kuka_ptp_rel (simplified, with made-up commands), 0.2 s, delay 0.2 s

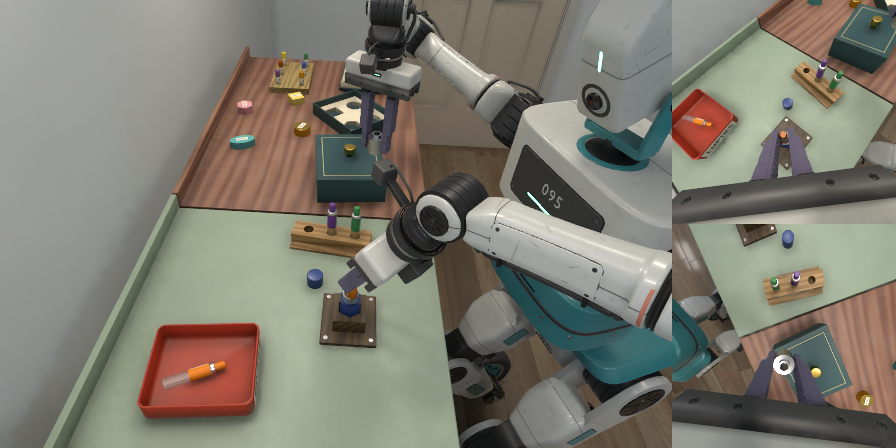R joints 121 61 -82 113 -60 115 -163, 340 -280 148, 0 0 -100, 68 -74 0, 32. L joints 134 30 -117 103 -54 51 1, 477 15 108, 25 -44 -87, -87 -49 0, 16. Torso joints 207. Base. Camera 646 463 654, -22 -71 -67, -96 27 3

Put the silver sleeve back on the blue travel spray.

R: PTP_REL {A1 -0.10, A2 0.06, A3 -0.05, A4 0.13, A5 -0.09, A6 -0.12, A7 0.00}
R: GRIP(23.4)
L: PTP_REL {A1 -0.05, A2 0.13, A3 -0.29, A4 0.33, A5 -0.20, A6 -0.36, A7 0.05}
L: GRIP(10.3)
SET_torso({t1 1.0})
